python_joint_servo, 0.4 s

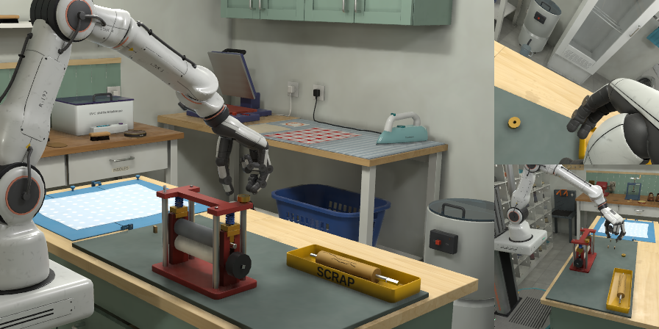R joints -7 18 101 -37 34 34, 712 47 199, -2 -2 -100, 97 -26 -1, 42, tips 21 35 177, 34 98 178, 9 99 178, -14 57 94, -30 55 85. Torso joints 578. Base. Camera -561 -1324 660, 67 71 -21, 73 -68 1
arm.servo_j([-0.122, 0.319, 1.770, -0.652, 0.591, 0.596])
arm.gripper.move(0.042)
arm.move_thumb(0.021, 0.035, 0.177)
arm.move_index(0.034, 0.098, 0.178)
arm.move_middle(0.009, 0.099, 0.178)
arm.move_ring(-0.014, 0.057, 0.094)
arm.move_little(-0.030, 0.055, 0.085)
torso.move(0.578)
base.move(0.000, 0.000, 0.000)

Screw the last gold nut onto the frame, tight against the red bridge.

arm.servo_j([-0.066, 0.363, 1.740, -0.146, 0.455, -0.075])
arm.move_ring(-0.014, 0.057, 0.093)
arm.move_little(-0.030, 0.056, 0.084)
